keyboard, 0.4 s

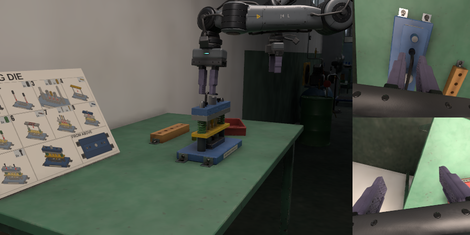R 460 69 1619, 0 100 0, -3 0 -100, 94. L 94 106 1033, -6 99 -12, -89 0 46, 22. Base. Camera 1160, 0 18 98, 100 0 0

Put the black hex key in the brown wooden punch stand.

L> f3 x22
